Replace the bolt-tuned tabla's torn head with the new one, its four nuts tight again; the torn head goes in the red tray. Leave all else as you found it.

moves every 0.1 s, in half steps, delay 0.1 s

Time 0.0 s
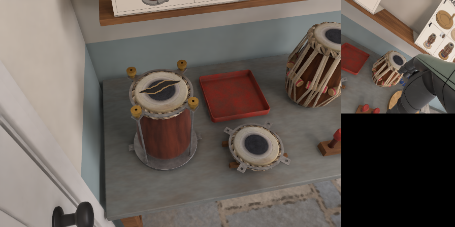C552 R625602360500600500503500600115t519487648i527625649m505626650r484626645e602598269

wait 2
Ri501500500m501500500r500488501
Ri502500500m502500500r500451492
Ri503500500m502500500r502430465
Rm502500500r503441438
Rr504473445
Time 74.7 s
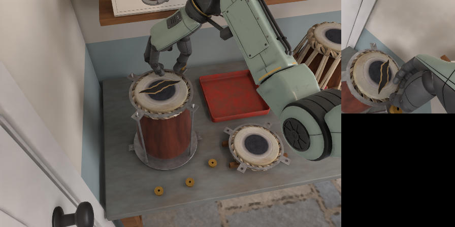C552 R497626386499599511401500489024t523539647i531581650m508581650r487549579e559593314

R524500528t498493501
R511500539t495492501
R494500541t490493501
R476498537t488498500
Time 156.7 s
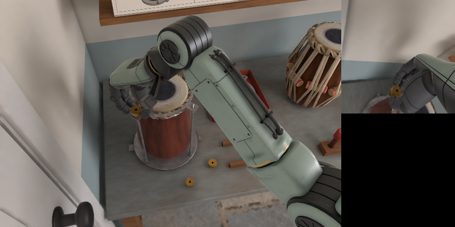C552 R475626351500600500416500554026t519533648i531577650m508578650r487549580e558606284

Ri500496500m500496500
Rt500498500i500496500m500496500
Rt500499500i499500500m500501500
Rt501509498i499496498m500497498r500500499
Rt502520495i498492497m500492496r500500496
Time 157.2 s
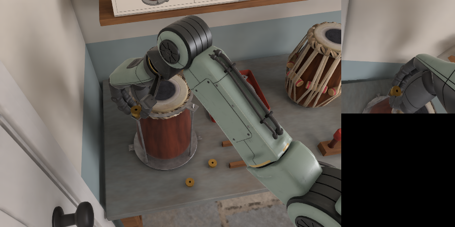C552 R475626351500600500416500554023t519533648i531574650m508575650r487549580e558606284

R502500499500502500500t502517496
R500500500500526500500t502516496r500500496
R500500500500556500500t502517495i498491497m499492497r500500497
R500498500500570500500r500500497
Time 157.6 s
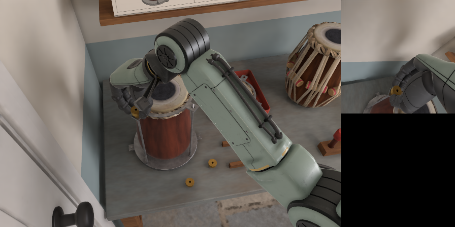C552 R475626351500600500424501565019t519536648i531573649m508574649r487549575e558606283

R500500500500570500500t503520494i498490497m499491497r500500497
R501500502502570499500t504524492i498487496m500488495r500501497
R501498502502574499500r500501497
R500500500502578499500r500501497
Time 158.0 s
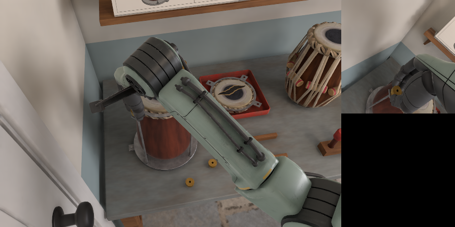C552 R475626351500600500470500595017t518536648i531572649m508573649r487549571e554606279

R500500500499580498500r500501497
R500498500499570498500
R500498500501540497500
Rt506524492i498489496r500501499
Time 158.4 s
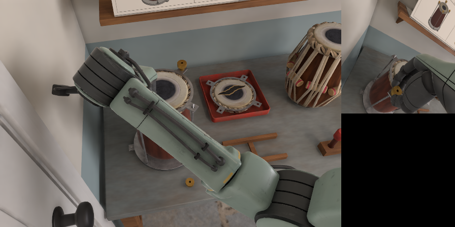C552 R475626351500600500523500597017t517537648i531571649m509573649r487551568e543601281

R502498499500500500500
hold
Rt505516496i498493498m499492497
Rt501504499i499498499m500498499
Rt500499500i500501500m500501500
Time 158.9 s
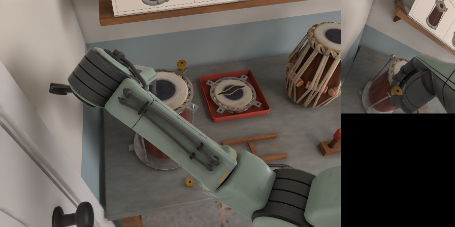C552 R475626351500600500524500597017t517536648i531571649m509574649r487551567e542601281

hold
Ri500501500
Rt500499500m500501500
Rt500497500i500503500m500504500
Rt500495500i500504500m500505500
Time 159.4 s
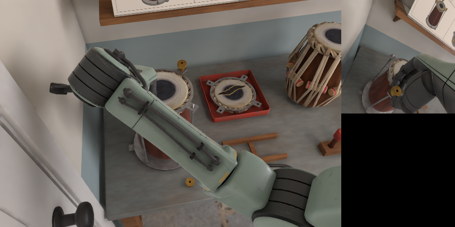C552 R475626351500600500524500597022t516534648i531574650m509576650r487551567e542601281

Rt500497500m500503500
Rt502500500i500504500m500502500r500498505
R500496500r500499506
R500480500t503501500i500503500r500499506
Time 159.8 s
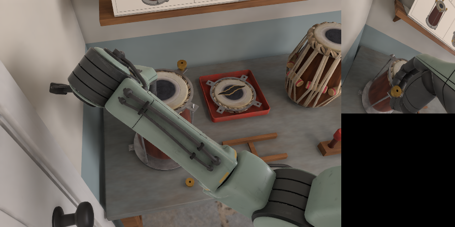C552 R475626351500600500524500597030t517531648i531579650m509580649r487550570e542601281

R505466493r500499507
R515464472500496500500r500499506
R527476448500490500500r500499505
R543500426500484500500i499500500
